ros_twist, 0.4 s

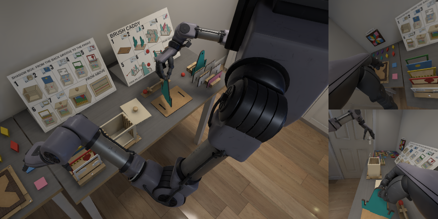R 346 -253 1013, -28 46 -85, 77 63 9, 0, tips 15 38 124, 21 53 125, 5 53 124, -12 43 56, -28 40 51. L 540 330 1090, 0 0 -100, -100 0 0, 96, tips 15 12 123, 26 -105 124, 5 -106 125, -16 -106 122, -40 -102 103. Base. Camera 123 550 1828, 16 -59 -79, -94 -33 5

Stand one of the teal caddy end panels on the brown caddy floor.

right_twist: {linear: {x: -0.038, y: 0.035, z: -0.047}, angular: {x: 0.06, y: -0.51, z: 0.63}}
right_gripper: {position: 0.000}
right_thumb: {thumb_x: 0.000, thumb_y: 0.000, thumb_z: 0.000}
right_index: {index_x: 0.000, index_y: 0.000, index_z: 0.000}
right_middle: {middle_x: 0.000, middle_y: 0.000, middle_z: 0.000}
right_ring: {ring_x: 0.000, ring_y: 0.000, ring_z: 0.000}
right_little: {little_x: 0.000, little_y: 0.000, little_z: 0.000}
left_twist: {linear: {x: 0.000, y: 0.000, z: 0.000}, angular: {x: 0.00, y: 0.00, z: 0.00}}
left_gripper: {position: 0.096}
left_thumb: {thumb_x: 0.000, thumb_y: 0.000, thumb_z: 0.000}
left_index: {index_x: 0.000, index_y: 0.000, index_z: 0.000}
left_middle: {middle_x: 0.000, middle_y: 0.000, middle_z: 0.000}
left_ring: {ring_x: 0.000, ring_y: 0.000, ring_z: 0.000}
left_little: {little_x: 0.000, little_y: 0.000, little_z: 0.000}
cmd_vel: {linear: {x: 0.000, y: 0.000}, angular: {z: 0.000}}
